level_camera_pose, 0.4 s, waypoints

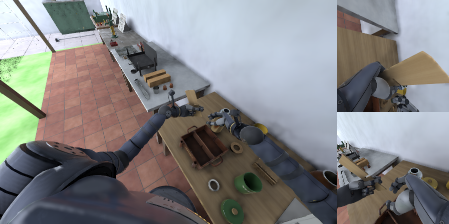R 227 502 363, -65 68 35, 53 6 85, 27, tips 16 27 124, 23 69 125, 6 69 125, -10 40 66, -21 39 59. L 191 491 437, 99 -4 -14, -13 -62 -77, 0, tips 15 -38 123, 22 -47 124, 5 -50 124, -10 -42 55, -22 -42 51. Base. Head 24 50. Camera 717, 0 77 64, 100 0 0
R557625341435568535553506585027t500500500i500500500m500500500r500500500l500500500 L548623359599496486487438423000t500500500i500500500m500500500r500500500l500500500 B500500500 E500500

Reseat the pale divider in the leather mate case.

R549614356422544544549500587028t500499500m500499500r500500501l500500501 L548633359599496487487438423000t504489497i500504499m500511494r499499501l501501500
